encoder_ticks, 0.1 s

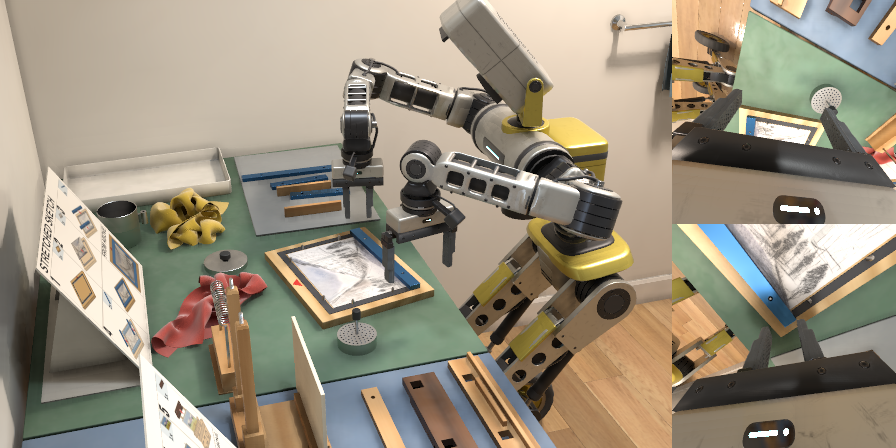R joints 110 21 -97 98 -72 87 -4, 411 -36 78, 0 0 -100, 98 -19 0, 36. L joints 140 66 -121 103 -68 100 -43, 391 345 149, 1 -1 -100, 97 22 0, 110. Torso joints 227. Base. Camera 797 1600 933, -18 -87 -47, -98 22 -3
3295,2287,941,3162,1227,3042,2007,36,3640,2801,667,3223,1271,3189,1554,110,227,0,0,2048

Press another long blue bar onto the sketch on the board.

3302,2375,926,3198,1222,3048,2056,36,3640,2801,667,3223,1270,3188,1554,110,227,0,0,2048
